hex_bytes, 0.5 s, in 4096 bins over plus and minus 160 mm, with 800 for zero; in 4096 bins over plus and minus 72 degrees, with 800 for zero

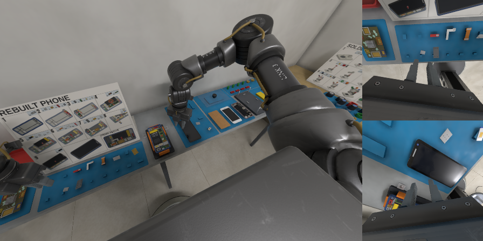R -8 509 396, -1 100 0, 91 1 -41, 30. L -472 459 100, 0 100 0, 99 0 16, 22. Base. Camera 564, 0 77 64, 100 0 0

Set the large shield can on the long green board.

B79B7C8637F87FB4C1B90800800800800800800CBC800800800
